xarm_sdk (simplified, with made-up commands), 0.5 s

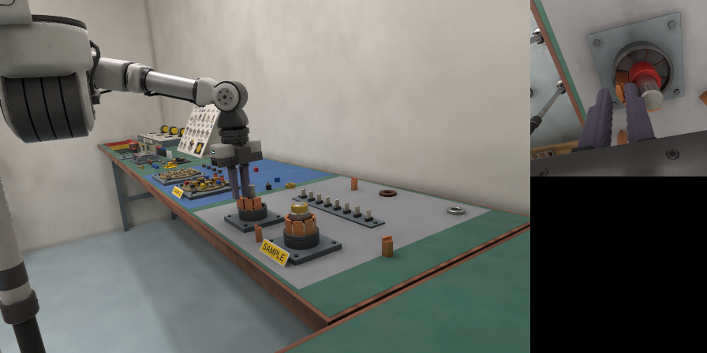R 585 127 79, 0 1 -100, 100 0 0, 14. Base. Camera 240 -616 305, 47 85 -23, 86 -50 -8
arm.set_servo_cartesian([585.2, 126.6, 79.1, 179.8, -0.3, 89.9])
arm.set_gripper_position(111)
base.move(0.0, 0.0, 0.0)

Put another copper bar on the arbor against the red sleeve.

arm.set_servo_cartesian([580.0, 96.2, 117.9, 179.8, 0.2, 83.2])
arm.set_gripper_position(155)
base.move(0.3, 0.0, 0.0)
